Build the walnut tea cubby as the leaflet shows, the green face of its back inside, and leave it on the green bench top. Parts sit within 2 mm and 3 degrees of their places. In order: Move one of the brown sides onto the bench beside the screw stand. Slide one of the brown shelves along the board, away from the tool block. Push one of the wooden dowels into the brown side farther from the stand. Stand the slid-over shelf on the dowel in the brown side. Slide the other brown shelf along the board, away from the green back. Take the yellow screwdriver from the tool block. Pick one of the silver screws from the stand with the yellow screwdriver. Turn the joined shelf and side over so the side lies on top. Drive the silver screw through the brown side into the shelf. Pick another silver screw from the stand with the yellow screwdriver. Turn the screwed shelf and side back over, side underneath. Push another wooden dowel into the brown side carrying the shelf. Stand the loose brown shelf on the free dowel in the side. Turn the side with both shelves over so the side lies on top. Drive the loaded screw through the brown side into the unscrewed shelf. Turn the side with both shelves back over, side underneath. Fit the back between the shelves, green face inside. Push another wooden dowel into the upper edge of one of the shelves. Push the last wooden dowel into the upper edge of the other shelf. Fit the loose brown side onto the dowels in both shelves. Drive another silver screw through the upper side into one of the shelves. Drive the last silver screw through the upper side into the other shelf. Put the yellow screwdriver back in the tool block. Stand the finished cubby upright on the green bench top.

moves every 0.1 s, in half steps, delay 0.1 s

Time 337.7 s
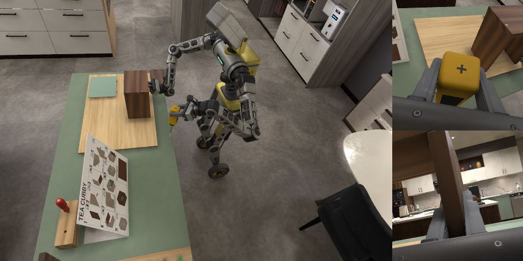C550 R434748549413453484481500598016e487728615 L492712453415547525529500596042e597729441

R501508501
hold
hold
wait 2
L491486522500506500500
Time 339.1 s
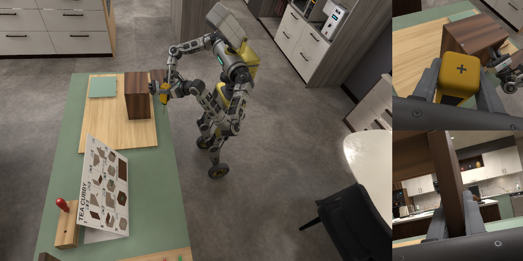C550 R434750549413453484481501598016e488730614 L478696480427550547555500584042e565721442

L456446587499520499500
L454448586500516500500
L454450586500510500500
L452454586499506499500
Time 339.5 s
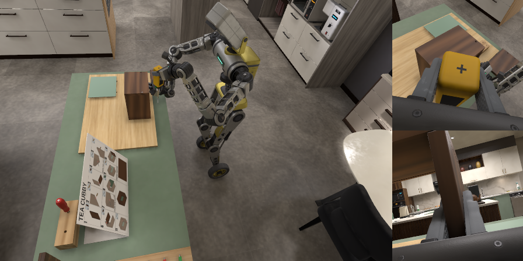C550 R434750549413453484481501598016e488730614 L468685499436552557567501574042e545712451

L450456587499500499500
L449458586499494499500
L449460586499490499500
L447464585499486499500e455450570
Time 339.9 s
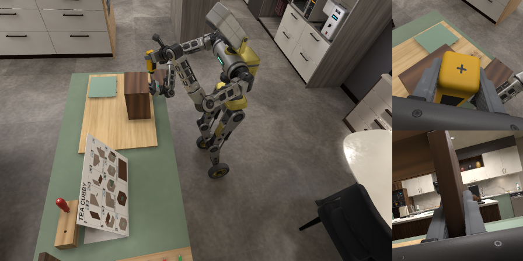C550 R434750549413453484481501598016e488730614 L456675518438554557568500573042e532701463

L447466585499484499500e458452578
L446466586500482500500
L446466586500482500500
L447476582500482497500
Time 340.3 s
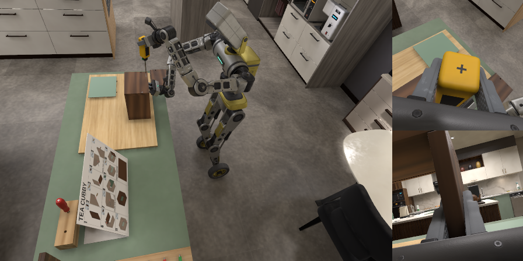C550 R434750549413453484481501598016e488730614 L444668536433556550560501580042e522689480

L450490576500484497500
L468518550500488500500
L489542517
L498534496
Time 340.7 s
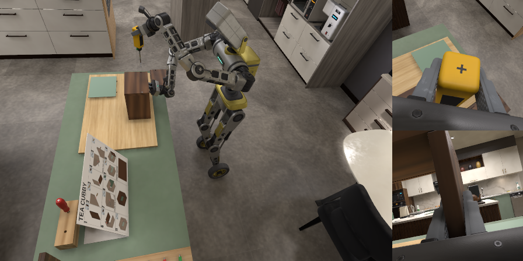C550 R434750549413453484481502598016e488730614 L435667553429557541551501586042e519681497

L500512494
hold
hold
hold
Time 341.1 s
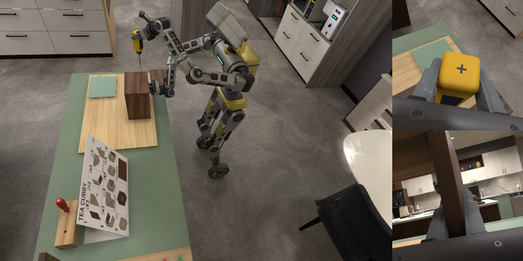C550 R434750549413453484481501598016e488730614 L434672552429557541550500586042e519685495

hold
hold
L501498499
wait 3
L500504500
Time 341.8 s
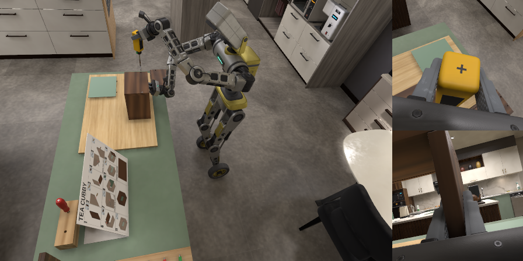C550 R434750549413453484481501598016e488730614 L434672552429557541550500586042e519685494

L500510500
L503508500
L503502500
hold
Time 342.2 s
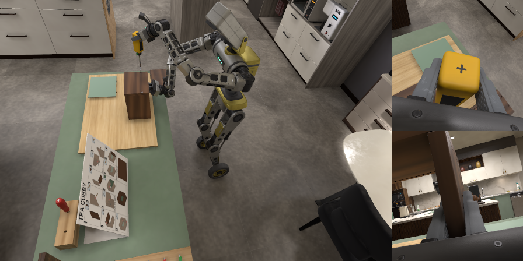C550 R434750549413453484481501598016e488730614 L434674552429557541550500586042e519686494

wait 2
L501498501
hold
L501502501
L501506501
L500508500
